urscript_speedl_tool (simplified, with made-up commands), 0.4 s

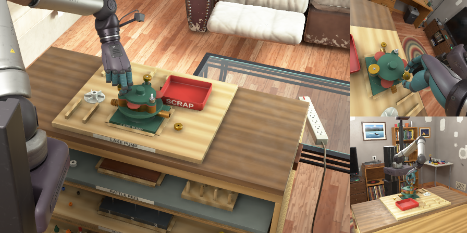R -125 968 1452, -2 100 9, 40 9 -91, 30, tips 14 25 124, 23 70 125, 7 69 125, -10 40 66, -21 39 59. Camera 1107, 2 60 80, 100 -3 0

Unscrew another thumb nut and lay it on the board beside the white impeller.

speedl(in_tool([0.001, -0.002, -0.003, -0.02, 0.13, 1.52]), a=5)
rq_move(199)
set_thumb([0.001, 0.005, 0.000])
set_index([0.000, -0.016, 0.000])
set_middle([0.000, -0.011, 0.000])
set_ring([0.000, 0.000, 0.000])
set_little([0.000, 0.000, 0.000])
